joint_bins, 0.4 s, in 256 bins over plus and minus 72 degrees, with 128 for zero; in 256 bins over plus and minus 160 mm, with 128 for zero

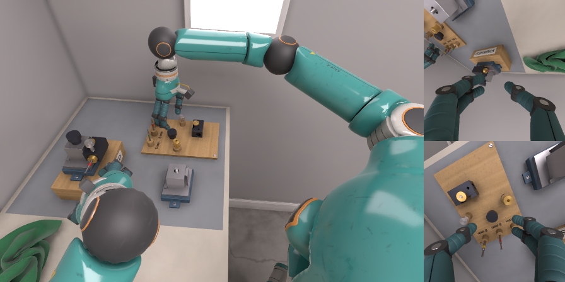R joints 110 45 -73 64 95 -94 -55, 616 -140 108, 0 1 -100, -14 99 1, 61, tips 0 -39 145, 12 38 147, -12 38 147. L joints 71 64 -21 134 56 -94 -16, 517 172 202, 73 -19 -65, 3 97 -25, 34, tips 0 26 146, 12 -25 147, -12 -25 147. Torso joints 430. Base. Camera 224 253 587, 35 -59 -73, -83 -56 4

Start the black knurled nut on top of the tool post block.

126 127 128 125 127 129 116 124 128 128 128 128 128 128 128 128 128 128 128 128 128 128 128 128 69 128 128 128 128 128 128 128 128 128 128 128 128 128
